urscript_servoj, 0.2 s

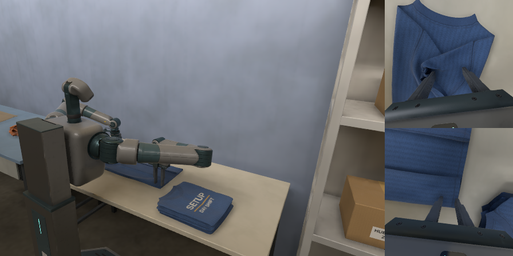R joints 82 53 -96 135 -102 84 78, 426 -233 825, 0 0 -100, 9 -100 0, 38. L joints 97 49 -114 115 -92 71 2, 529 267 819, -3 -1 -100, 89 45 -3, 85. Torso joints 652. Base. Camera -666 -1124 1664, 81 49 -32, 53 -84 5
servoj([1.4331, 0.9240, -1.6828, 2.3592, -1.7867, 1.4713, 1.3606]) # right
rq_move(179) # right
servoj([1.6936, 0.8617, -1.9919, 2.0071, -1.6056, 1.2422, 0.0289]) # left
rq_move(85) # left
set_torso([0.652])
set_base([0.000, 0.000, 0.0000])

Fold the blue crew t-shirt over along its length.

servoj([1.6913, 0.8615, -1.9924, 2.0304, -1.6149, 1.2421, 0.0540]) # left
rq_move(65) # left
set_base([0.000, 0.000, -0.0002])
